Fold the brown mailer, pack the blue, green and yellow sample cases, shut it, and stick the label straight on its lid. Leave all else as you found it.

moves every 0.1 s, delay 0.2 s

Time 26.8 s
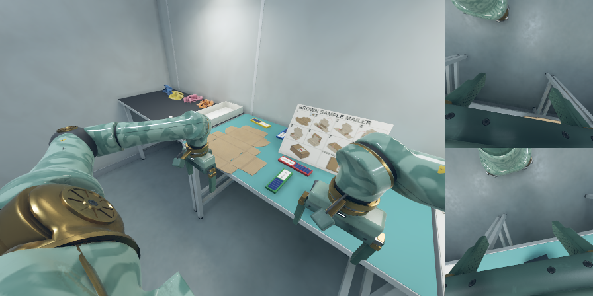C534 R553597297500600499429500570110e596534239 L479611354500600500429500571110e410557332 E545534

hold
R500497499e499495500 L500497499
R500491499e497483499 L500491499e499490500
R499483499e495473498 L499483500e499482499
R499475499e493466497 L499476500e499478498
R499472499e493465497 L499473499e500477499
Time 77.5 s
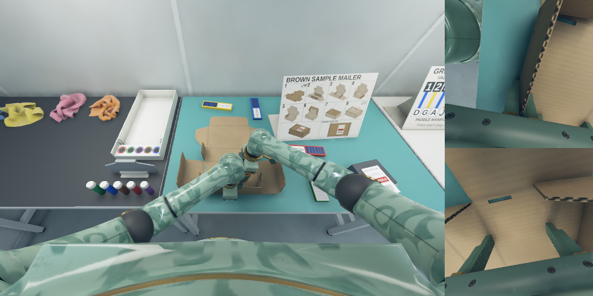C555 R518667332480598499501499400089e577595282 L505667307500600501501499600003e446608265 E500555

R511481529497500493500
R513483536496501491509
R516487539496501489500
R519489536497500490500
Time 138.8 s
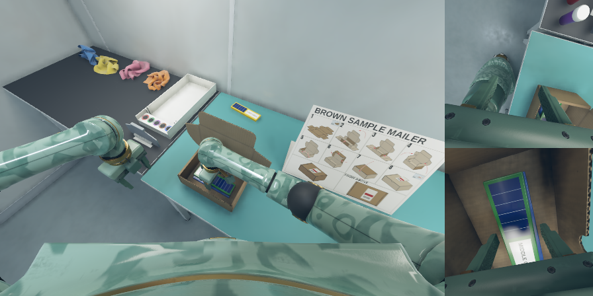C555 R488663319500600500448500414072e548600278 L430629308500600501550499587071e372567264 E500555

R499476498
R498452495500500500503
R500443492
R504446488500501499503
R511451481500502499500e515495508
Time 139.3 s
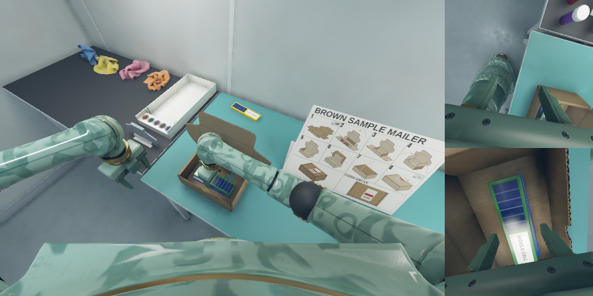C555 R488650317499600501448500414075e550599279 L430629308500600501550499587071e372567263 E500555

R519456474500502500500e532486520
R528464469499502500500e547475528
R537472468498502500500e551471524
R544479470498503499500e554470516
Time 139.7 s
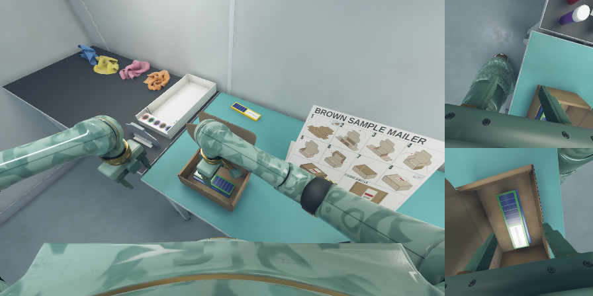C555 R494631309499600502446501416078e563594285 L430629308500600501550499587071e372567264 E500555

R548483471498503499503
R551486472499503499500
R549488475499503500500
R531492484
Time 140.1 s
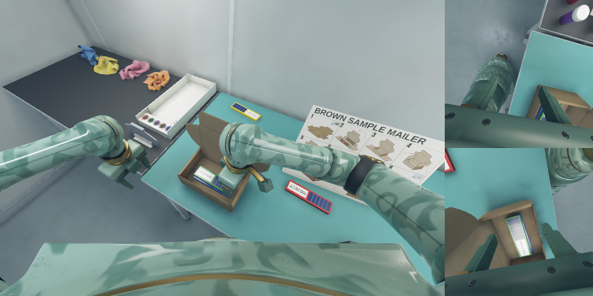C555 R512622296500600501443501418081e586585288 L430629308500600501549499587071e372567263 E500555

R512497493
hold
R499500500499500499500
hold
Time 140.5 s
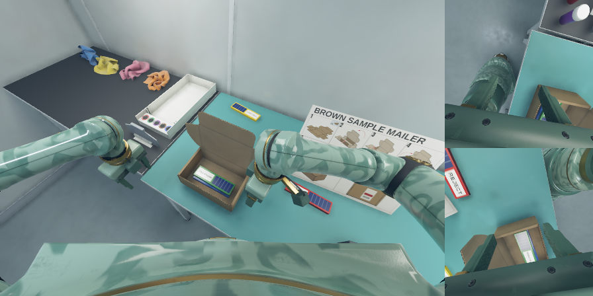C555 R523620291499600501441500419081e594582285 L430629308500600501549499587071e372567264 E500555

hold
hold
hold
hold
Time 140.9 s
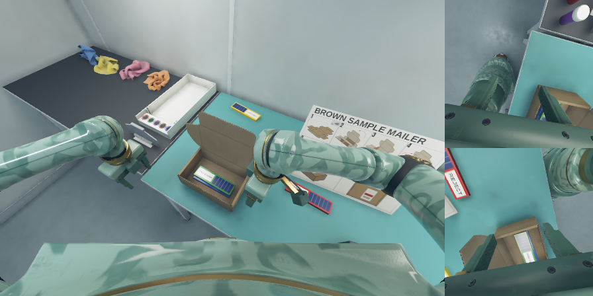C555 R523620291500600500441500419081e593582286 L430629308500600501550499587071e372567264 E500555

hold
hold
Re503489507
Re505480513
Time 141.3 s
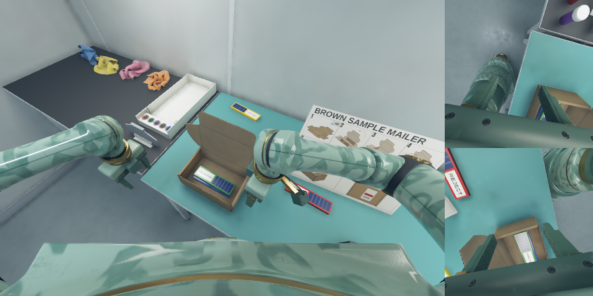C555 R523620291500600500441500419081e594582286 L430629308500600501550499587071e372567264 E500555

Re505476514
R500499500e503482510
Re502491504
hold
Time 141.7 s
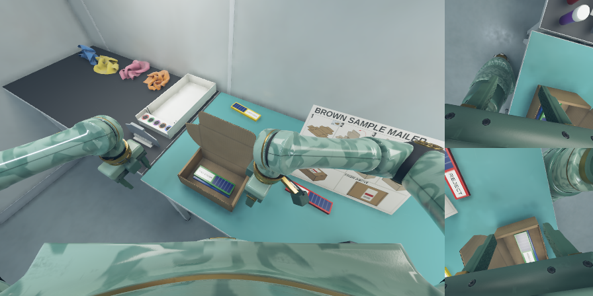C555 R523620291500600500441500419081e595573290 L430629308500600501550499587071e372567263 E500555

hold
hold
B501502505
B504507518
B508514534
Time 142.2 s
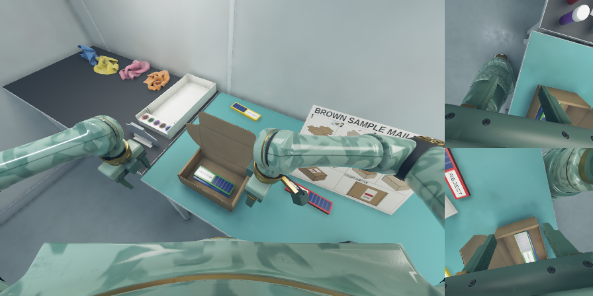C555 R523620291500600500441500419081e595573291 L430629308500600501550499587071e371567263 E500555

B511520549
B513525560
B514528567
B514529569
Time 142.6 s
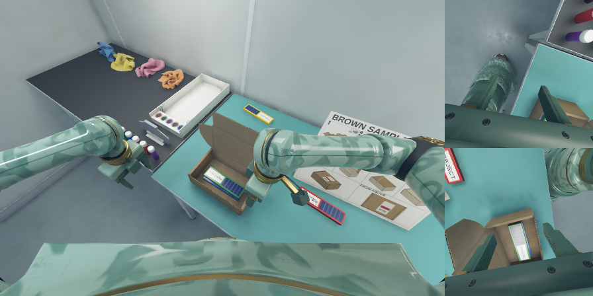C555 R523620291500600500441500419081e592573294 L430629308500600501550500587071e369567261 E500555

B514527566
B513524559
B510519546
B507513530
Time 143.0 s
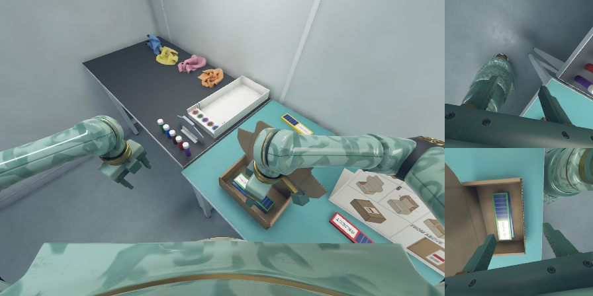C555 R523620291500600500441500419081e593573293 L430629308500600501549499587071e370567262 E500555

B504506515
B503501509
B507499514
B513499524
